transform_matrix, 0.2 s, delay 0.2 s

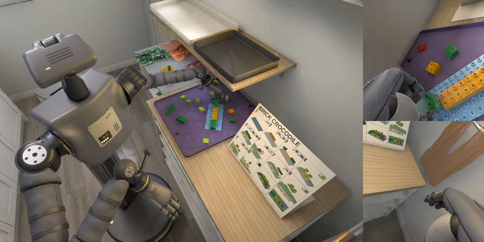R 420 -75 204, 0 0 -100, 99 15 0, 96, tips 15 -12 123, 21 106 124, 4 106 125, -13 107 122, -28 104 102. L 287 652 64, 0 0 -100, -94 -35 0, 14, tips 15 -26 124, 15 -66 125, 7 -45 62, -10 -42 56, -22 -42 51. Base. Camera 676 -266 976, -40 54 -74, 85 53 -7
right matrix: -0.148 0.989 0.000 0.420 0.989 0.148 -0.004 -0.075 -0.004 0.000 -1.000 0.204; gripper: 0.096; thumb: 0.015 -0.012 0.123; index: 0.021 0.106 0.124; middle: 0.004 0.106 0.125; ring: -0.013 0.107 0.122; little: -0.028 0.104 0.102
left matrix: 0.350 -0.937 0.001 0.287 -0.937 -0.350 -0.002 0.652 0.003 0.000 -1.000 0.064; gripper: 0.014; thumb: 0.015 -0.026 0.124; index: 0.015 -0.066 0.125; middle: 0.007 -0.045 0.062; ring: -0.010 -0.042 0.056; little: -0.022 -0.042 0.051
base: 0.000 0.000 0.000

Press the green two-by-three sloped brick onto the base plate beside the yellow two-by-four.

right matrix: -0.148 0.989 0.000 0.419 0.989 0.148 -0.004 -0.075 -0.004 0.000 -1.000 0.204
left matrix: 0.347 -0.938 0.001 0.287 -0.938 -0.347 0.003 0.651 -0.003 -0.002 -1.000 0.060; gripper: 0.000; thumb: 0.020 -0.065 0.106; index: 0.023 -0.028 0.106; ring: -0.010 -0.041 0.057; little: -0.021 -0.042 0.051
